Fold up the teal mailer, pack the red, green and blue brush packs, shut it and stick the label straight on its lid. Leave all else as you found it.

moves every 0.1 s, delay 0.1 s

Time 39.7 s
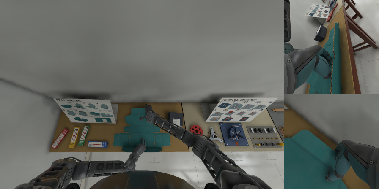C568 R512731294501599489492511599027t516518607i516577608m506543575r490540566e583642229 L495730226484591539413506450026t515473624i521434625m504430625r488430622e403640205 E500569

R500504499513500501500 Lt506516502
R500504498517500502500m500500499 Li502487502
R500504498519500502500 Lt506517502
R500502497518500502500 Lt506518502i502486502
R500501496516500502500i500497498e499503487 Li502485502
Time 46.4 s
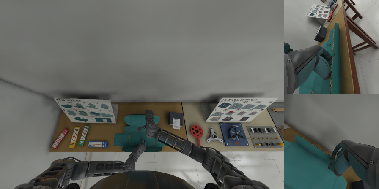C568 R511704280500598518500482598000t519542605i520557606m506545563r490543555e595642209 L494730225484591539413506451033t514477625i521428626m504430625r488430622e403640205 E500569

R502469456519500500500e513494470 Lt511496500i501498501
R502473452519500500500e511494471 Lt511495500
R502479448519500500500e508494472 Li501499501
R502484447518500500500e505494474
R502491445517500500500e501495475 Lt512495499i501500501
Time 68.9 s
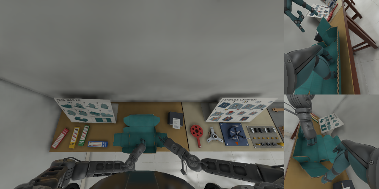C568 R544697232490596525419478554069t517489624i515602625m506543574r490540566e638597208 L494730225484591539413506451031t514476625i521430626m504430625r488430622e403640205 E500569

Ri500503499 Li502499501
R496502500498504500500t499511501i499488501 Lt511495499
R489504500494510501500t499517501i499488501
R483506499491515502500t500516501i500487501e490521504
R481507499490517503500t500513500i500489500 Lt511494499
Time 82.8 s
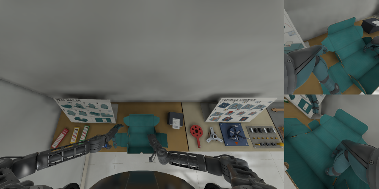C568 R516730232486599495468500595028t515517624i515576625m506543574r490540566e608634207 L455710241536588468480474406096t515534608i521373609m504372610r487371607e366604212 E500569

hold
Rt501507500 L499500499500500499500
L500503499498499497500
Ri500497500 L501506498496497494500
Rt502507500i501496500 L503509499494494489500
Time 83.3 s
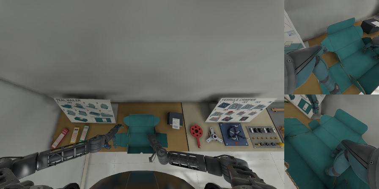C568 R516730232486599495468500595028t515517624i515576625m506543574r490540566e608634207 L456711241538586467480473406096t515534608i521373609m504372610r487371607e366605212 E500569

Rt502508500 L503511499492492485500
L502511502491490482500
L500509505490488480500
L497507508490486478500
Ri500495500 L494504511492485478500
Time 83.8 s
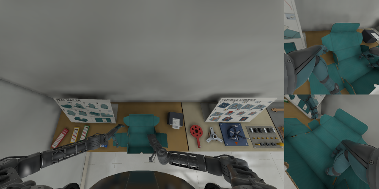C568 R516730232487599495468501595028t515517624i515576625m506543574r490540566e608634207 L458715242566566464486464408096t515534608i521373609m504372610r487371607e369609210 E500569

Rt501509500 L491501513493484479500
L489499513495485481500
Ri501494500 L488498513497488484500
L489498510498491488500
L492498506499494493500
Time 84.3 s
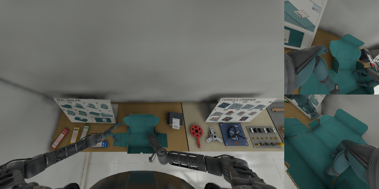C568 R516730232487599495468501595027t515518625i515576626m506543574r490540566e608634207 L454714249591535479495458409096t515534608i521373609m504372610r487371607e371613207 E500569

Rt502509500 L496499502499497497500e500501502
Ri501493500 L498500500500499499500
Rt502510500
hold
Rt501510499
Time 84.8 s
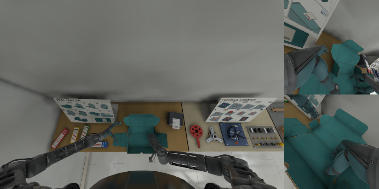C568 R516730232487599494468501595027t515518625i515576626m506543574r490540566e608634207 L454713250593532481496458409096t515534608i521373609m504372610r487371607e371613207 E500569

L502502500498502499500
Rt501510498i502493499 L509506502494508496500
L517509504492511495500
L524508504494509496500
Rt501511499 L529506499497505498500
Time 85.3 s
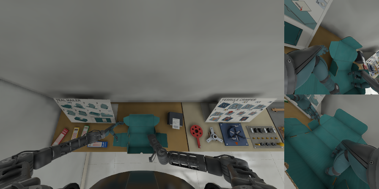C568 R516730233487599495468501595028t515517624i515575626m506543574r490540566e608634207 L460715251592525469484451414096t515534608i521373609m504372610r487371607e375617217 E500569

Ri501493499 L531504498
Rt500512499 L528503495502501500500
L519504487509502500500
L509507478515504499500
Rt501511499 L501509473519504499500
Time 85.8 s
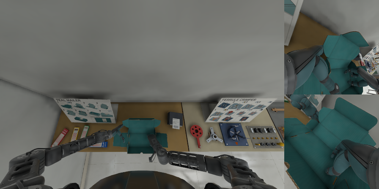C568 R516730232487599494468501595026t514518624i516574625m506543574r490540566e608634207 L472718246591527467480460411096t515534608i521373609m504372610r487371607e380623213 E500569

L497509474520504499500i501500501
Ri500495500 L497510477521503500500
L497511481521502501500
Rt502511499i500496500 L498512483521501502500
L498512483521501503500
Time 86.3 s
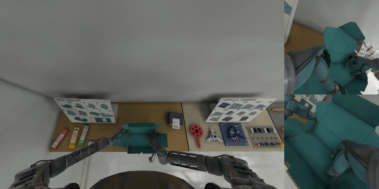C568 R516730232487599494468501595025t514518624i515574625m506543574r490540566e608634207 L470724236589538474475493403096t515534608i521372609m504372610r487371607e386629201 E500569

L498512484521501503500
Ri500497500 L500511485518498502500
L504508488512491500500
L509504491506485498500i500503502
Rt503512499 L511502492501481497500
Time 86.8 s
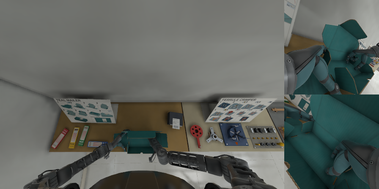C568 R516730232487599494468501595025t514518624i515574625m506543574r490540566e608634207 L472728231590544494485518403096t515534608i521370608m504372610r487371607e395633190 E500569

Ri501498500 L509502494500482498500i500504502
Ri500498500 L505501495499489499500
Li500504503
Ri500498500 Lt501499501
L503500499500499499500
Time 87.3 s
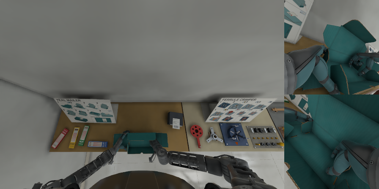C568 R516730232487599494467501595025t514519624i515574625m506543574r490540566e608634207 L474728230590542508500518402096t514535607i521372609m504372610r487371607e400634183 E500569

Ri500499500 Lt502498502i500504502
hold
Lt502497503m500504503r500504503
L502499500498500499500t501489508i500501500m500510508r500505504
Rt504510499 L502498500497499498500t501492507i500502501m500501500r500505504
Ri500499501 L501497501497499498500t502492505i500505503m500499498
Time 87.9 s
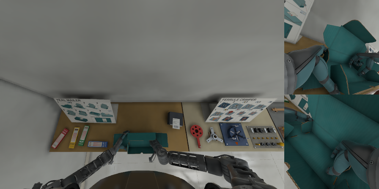C568 R516730232487599494467501595025t514519624i515574625m506543574r490540566e608634207 L473728230591542507500517401096t513532610i521372608m504377615r488375610e399634183 E500569

L500496501497499498500t502499500i500504503
Ri500500501 L499496502496499498500t503499500i500505504r500502502
L499496502496499498500
R502514500 L498496502496499498500i500503502m500501501
Rt504509499 L497496502497500498500i500502501
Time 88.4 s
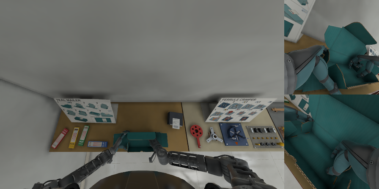C568 R516730232486599495467500595025t514519624i515574626m506543574r490540566e608634207 L473726231592540506501511401096t513530611i521376611m504375611r488378612e397633184 E500569

Ri500501500 L497496501497500498500t502498501
L497497501497500499500
L498498501497499499500
L499498501t502499501i501502501
Ri499501500 L500498500498500500500
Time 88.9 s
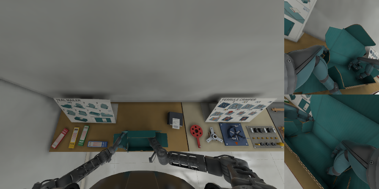C568 R516730232487599495467501595025t514520624i515575625m506543574r490540566e608634207 L472725231593537504502506400096t513530611i520376611m504376612r488379613e395632184 E500569

L500498500498500500500
Rt504508499 L501498500497500500500
Rt505507499 L502499500497499500500
L503499500497500500500
L504499500497500500500
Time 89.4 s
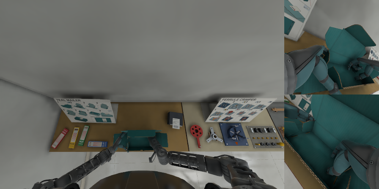C568 R516730232487599495467501594025t514519624i515575625m506543574r490540566e608634207 L473724231593537502502502400096t513530612i521375611m504376612r488379613e393631184 E500569

hold
Rt506507500i500501501
hold
hold
L499500500
Rt506508500i500503501
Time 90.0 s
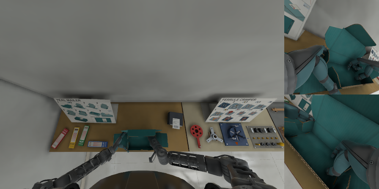C568 R516730232487599495467500594025t514519624i515574625m506543574r490540566e608634207 L473724232593537501501500400096t512530611i521375611m504376612r488379613e393631184 E500569

Ri499503501 L500500500i500503502
Rt506508501
L499500500
hold
Rt506506500 Lt503499501
hold
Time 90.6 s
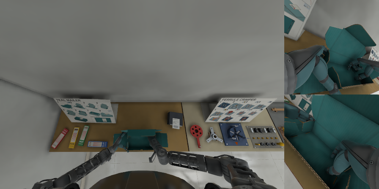C568 R516730232487599494467501594024t514520625i515574626m506543574r490540566e608634207 L473724232593537501501500400096t513530612i521375611m504376612r488379613e393631185 E500569

Ri499503500
Lt501500500i500501501
Ri499504500 Lt502502498i501498499m500503503r500503502
Lt502502499m500503504
Rt505505499 Lm500504504
Lt502501500i500501501r500500499
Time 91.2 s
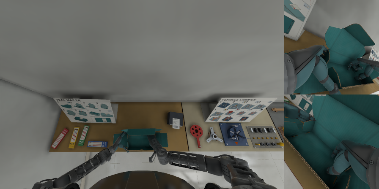C568 R516730232487599494467501594024t514520625i515575625m506543574r490540566e608634207 L473724232593537501502500400096t514532610i521373609m504377615r488381614e393631185 E500569

Rt505504500 Lt501495503i500504503m500501499
Rt505505500 Lt501489506i500508504m500502499r500499500
Lt500484508i500510505m501504500
Rt505504500 Lt500487507
Ri499504501 Lt499492505i500507504m500505502r500501500
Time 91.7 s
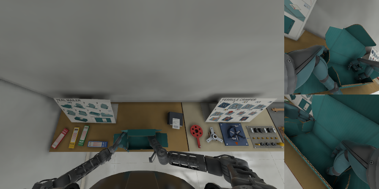C568 R516730232487599494467501594025t514519624i515575625m506543574r490540566e608634207 L472724232593537501501500400096t514522616i521379613m504381615r488380614e393630185 E500569

Li500506503m500505502r500501500
Lt499496502i500506504m500506503r500502501
Lt499495502i500507504m500506503r500503502
Ri499505501 Lt500494502i500507504m500507503r500504503
Lt500493502i500507504m500508503r500504503
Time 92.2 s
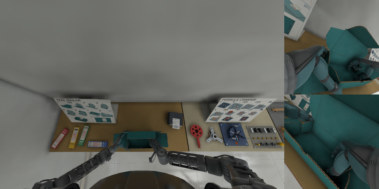C568 R516730232486599495467500594025t514519624i515574625m506543574r490540566e608634207 L473724232593537502502500400096t514518619i521383616m504385618r488384616e393631184 E500569

Lm500507503r500503502
Ri499506501 Lt499497501m500506503r500503501
Rt506504501 Lt499500500i500502501m500504503r500503502
R502510500 Lt500502499i501500500m500503502r500503501
R502501500 Lt501504498i501498499m500501501r500502501
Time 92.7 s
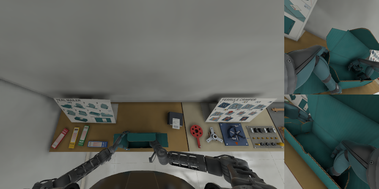C568 R516730232487599495467501594025t514519624i515574626m506543574r490540566e608634207 L473724232593537502502500400096t513517619i521386618m504387621r488386618e393631184 E500569

R502490499501500500500i498506501 Lt501504498i500497499r500503501
R501478498505496499500t502501500 Lt501503499m500500501r500501500
R501471494508492498500t497497500i501498500 Lt500502499
R502473492512488497500t495496500i501495499 Lm500501500
R503476490514486496500e512490499 Lm500501500r500499500
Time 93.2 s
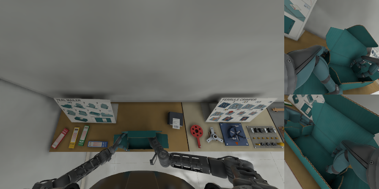C569 R519720231489599503458492590026t517520625i515578626m506543574r490540566e615630206 L475724232593538502502500400096t515523616i521381616m504386621r488388618e395630184 E500569

R503478489514485496500
R504478490514485496500 Lt499500500
R508480491513484497500 Lm500500499
R514482492513483497500 Lr500501500
R523485495511482497500
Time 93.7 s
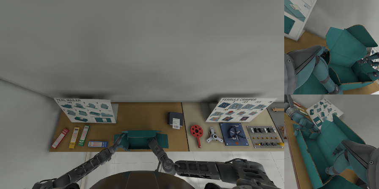C568 R520709226492597524435476572026t515519625i515575626m506543574r490540566e620624206 L473724232593538501502500400096t514523616i521381616m504386620r488387618e393630184 E500569

R529488496510481498500
R534490498508481498500 Lm500500501r500499500
R536490498508481498500 Lt500501500
R540491499508481499500
R545493500508482500500 Lr500501500
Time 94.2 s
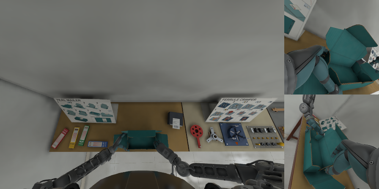C568 R534704226486593535416470546026t515519625i515575626m506543574r490540566e633607208 L473724232593537501502500400096t514524616i521381616m504385621r488386618e393631184 E500569

R552498502507485501500
R556503504506489503500 Lt500499500
R557509505504493506500 Lr500499500
R551518505504496509500
R536535504505496513500e488528513
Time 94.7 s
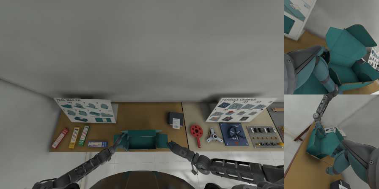C568 R563705227472587541411460524026t515519625i515575626m506543574r490540566e639593209 L473724232593537501502500400096t515524616i521381616m504385621r488387618e393631184 E500569

R516546503506495515500
R492540503505495513500
R477524501503497508500
R471501499502499504500
R471484500
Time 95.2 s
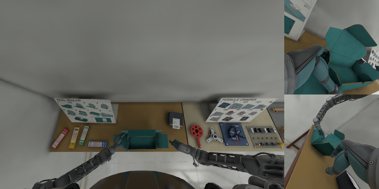C568 R559719228454577544419443515026t515519625i515575626m506543574r490540566e630611215 L472724232593538502502500400096t515524616i521381616m504385621r488386618e393631184 E500569

R470475500
R467476500
R463482499
R462488499
R464494500
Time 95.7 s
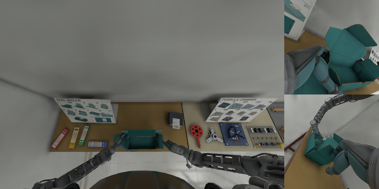C568 R545710228455577545419443515026t515519625i515575626m506543574r490540566e631609214 L473724232593537501502500400096t515524616i521381616m504385621r488386618e393631184 E500569

R471498500
R484500500
hold
hold
Ri500501500
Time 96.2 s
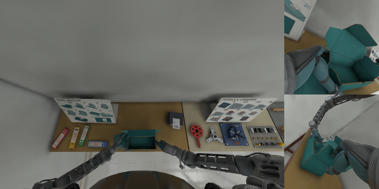C568 R535709228454577545419443515025t515519625i515575625m506543574r490540566e630612214 L473724232593538501502500400096t515524616i521381616m504385621r488386618e393631184 E500569

Ri501501500 Li501502501r500501500
R497501498 Lt499491504i501505503m500503501r500503501
R492501497 Lt499479507i500512505m500507501r500504501
R488502495 Lt500466509i499519507m500512502r500505502
R487503495
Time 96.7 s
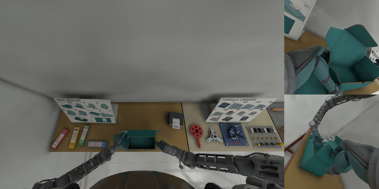C568 R533709227454577545419443516025t515519625i515574625m506543574r490540566e628614213 L472724232593537501501500400096t514515620i521388619m504389622r488389619e393630184 E500569

R487506496i500502500 Lm500511502r500505502
R486509499 Lt500478504i500509503r500507502
R486512499499500497500i500503500 Lt499480503i500507502m500510502
R487513499497501494500 Lt499485503i500504502m500509502
R491514499496503490500 Lt498490502i499501501m500505502r500505502
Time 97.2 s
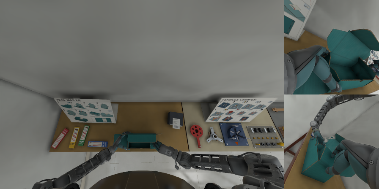C568 R527713226456578545418445516026t515519625i515575625m506543574r490540566e625619213 L472724232593538501501500400096t514514621i521390620m504390622r488390620e393630185 E500569

R494515500495504488500 Lt498495501i499499500r500504502
R496515499494505486500t501500499 Lt499498500i499498499m500504501
R497515500494505486500 Lt499501499i500498499m500503500r500504501
R499513499495504488500 Lt500503498i500498499m500501500
R501511499496503490500t501501500i500499501 Lt500503499i501500500r500503501
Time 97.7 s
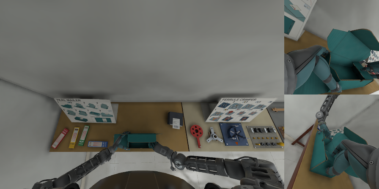C568 R525720226477589539410465527028t515518624i515577625m506543574r490540566e622622206 L472724232593538501501500400096t514516620i521387619m504389623r487390620e393631184 E500569

R502508499497502493500 Lt500501500i500501501m500502501
Ri500498500 Lt499496501i500505502m500504501
R502502500499500498500i500497500 Lt499494502i500506503m500505501
R503501500 Li500507503m500506501r501503501
R503501500i500497500
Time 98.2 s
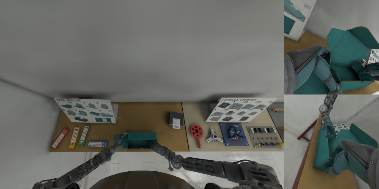C568 R526723225485592536408474530027t515519624i515577626m506544574r490540566e622622204 L473724232593538502502500400096t514518619i521388620m504390623r487391620e393631184 E500569

R504501500 Li500503501m500503501
R504502500500501499500i501497499m499500500 Lt500498500i500501500m499502501r500502501
Lt500500499i500499500m499501501r500501501
R503501500i501497499 Lt500501499i500498499m499501500
R504501500500500499500i500497500m500500501 Li500499500m500502500r500503501
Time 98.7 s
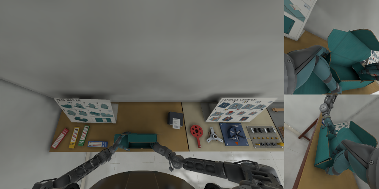C568 R527723225487592536408475530026t515519624i515576625m506544574r490540566e622622204 L473724232593538502502500400096t515518619i521388620m504390623r488391621e393631184 E500569

R504501500 Lt500498501i499502501
R504502500 Lt499495502i499505502m500503501
R504502501i500496500 Li499506502
Lt499496501i500505502
Ri500495500 Lt499498500i500502501m500502500
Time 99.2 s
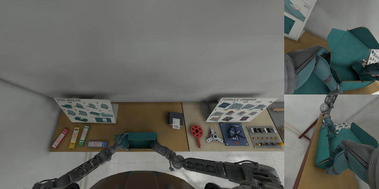C568 R528723225487592536408475530027t515519624i515576626m506544574r490540566e623622204 L473724232593538502502500400096t515517620i521389620m504390624r488392621e393631184 E500569

Rm501499500 Lt499500500i500499500m500501500
hold
Ri500495499 Lt499500500
Lm500501500r500501500
Lt499500500
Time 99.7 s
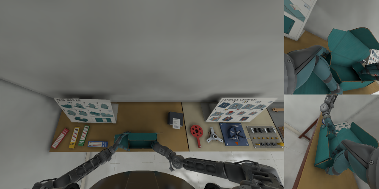C568 R528723225487592536408475530025t515519624i515574625m507544574r490540566e623622204 L473724232593538502502500400096t515519619i521387620m504390623r488393621e393631184 E500569

Li499500500m499500500
Rm499499501
hold
hold
Ri501498500 Li501500500
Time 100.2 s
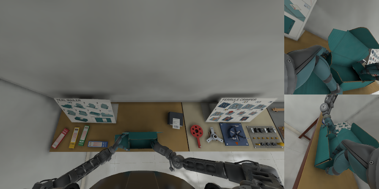C568 R528723225487592536408475530025t515519624i515574625m506543575r490540566e623622204 L473724232593538502502500400096t515520619i521386620m504389623r488393621e393631184 E500569

R502501500
hold
Ri500498500
Rm500501500
Ri500499500
Ri500499500
hold
hold
Rm501500500
hold
hold
hold
Ri500499500
hold
hold
Rm499499500
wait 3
Rm500500499
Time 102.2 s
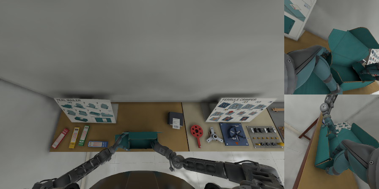C568 R528723225487592536408475530026t515519624i515575625m506543575r490540566e623622204 L473724232593538501502500400096t515520619i521386620m504389623r488393621e393631184 E500569

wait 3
Ri500499499
Rm500499500
hold
hold
Ri500499500
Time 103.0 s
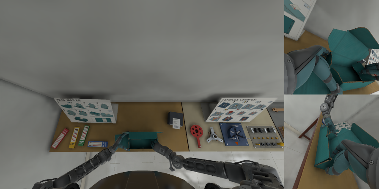C568 R528723225487592536408475530026t515519624i515575625m506543574r490540566e623622204 L473724232593538501502500400096t515520619i521386620m504389623r488393621e393631184 E500569

hold
Ri500499501
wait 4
Ri500498500
Rm501500501
hold
hold
hold
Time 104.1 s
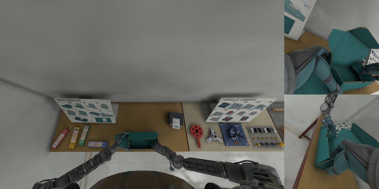C568 R528723225487592536408475530026t515519624i515575625m506544574r490540566e623622204 L473724232593538501502500400096t515520619i521386619m504389623r488393621e393631184 E500569

hold
hold
Ri500498499m499500500
hold
hold
hold
hold
hold
hold
Ri500498500
hold
hold
Rm500499500
hold
hold
Ri501498500
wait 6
Ri500497501
Rm500500501
hold
hold
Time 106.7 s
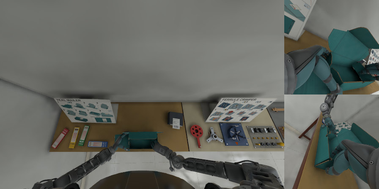C568 R528723225487592536408475530025t515519624i515575626m506543575r490540566e623622204 L473724232593538502502500400096t515520619i521386619m504389623r488393621e393631184 E500569

Ri500498499
Rt500498500i500500499
R500501500
R499501500i500501499
R498501500
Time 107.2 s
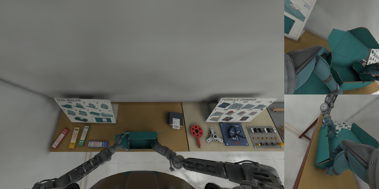C568 R528723225487592536408476530027t515517624i515576625m506543575r490540566e622622204 L473724232593538502502500400096t515520619i521386619m504389623r488393621e393631184 E500569

R497501500t500504500m500501500
Rt500508499i500492499m500500499r500500499 L503500500
Rm500500497r500500498 L505500499t500500499
Rt501507499m500500497 L506500499t500499500i500501500m500501500
Rt501510499i501494500m500500497r500500498 L505500499t500501500i500500499m500499500r500499500
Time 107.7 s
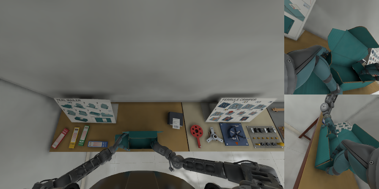C568 R528724225488592536408476530023t515519624i515571624m506544572r490540564e622622204 L474724232593538502502500400096t515521618i521384619m503388623r488393621e394631184 E500569

R499499501t502512498i501494499m500500498r500501498 Lt498503499i500498498m500497498r500497499
Rt502514498i501493499m500500498 Lt501504498i500496498m500496497r500495498
Rt502515497i501492499 Lt505503498
Rt502516497i501492499m500500498r500500499 L502499500t502501499
Rt502518496i500492498 Lt498500499i501501500
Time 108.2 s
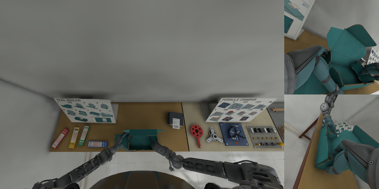C568 R528724225488592536408476530018t515522624i516565624m506545570r490541562e622622204 L474724232593538502502500400096t516526616i521378615m503383620r488387619e394631184 E500569

Rt502520496i500492498r500500499 L501500500i501502500
Rt503520495i501492498r500500499 Li501503501
Rt503521495i501491498m500499498r500500499 Lr500501500
Rt503522494r500500499 Lt500499500i500502501m501501500
Rt503523494i501490497 Lt501495503i499504502m501503501
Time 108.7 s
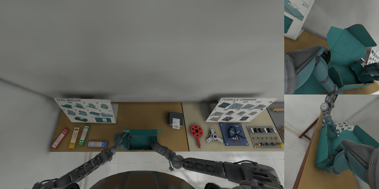C568 R527724225488592536408476530017t515523624i516563624m506545569r490541560e622622204 L474724232593538502502500400096t514525615i522379615m504384620r488387619e394631184 E500569

Rt504525493i502489497m500499498r500501499 Lt501492504i499506503m500504501
Rt504526492i502488496 Lt501492504
Rt504527492m500499498r500500499 Lr500502501
Rt504528491i501487495r500500499 Lt500497501i500504502
Rt504529490m500499498 Lt499499500i501503501
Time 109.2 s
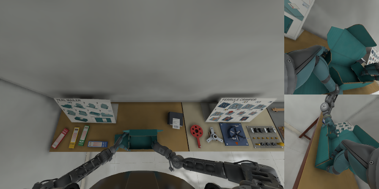C568 R528724225488593536408476530016t515523624i516562624m506545568r490542559e622622204 L474724232593538502502500400096t515522617i521381616m504385620r488388619e394631184 E500569

Rt505530490i502486495r500500499 Lt499500500i501502501m501501501
Rt505531490 Lt499501499
Rt505531489i503485494m500499498 Lt499502499i500501501r499500500
Rt505532488i502484494r500501499 Lt499499500i500504502m500502501
Rt505533487i502483493 L501500499t500488505i500509504m500506501r500501500
